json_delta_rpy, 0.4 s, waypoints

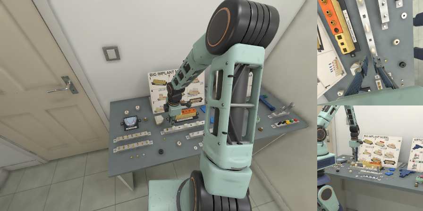R 447 41 88, 1 0 -100, -98 -21 -1, 18. Base. Camera -2 133 742, 67 -2 -74, -3 -100 0

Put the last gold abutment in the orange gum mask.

{"arm": {"position": {"x": -21.9, "y": 24.2, "z": -22.0}, "rotation": {"roll": 0.0, "pitch": 0.7, "yaw": -0.4}}, "base": {"forward": 0.2, "left": -0.1, "turn_left": 0.0}}
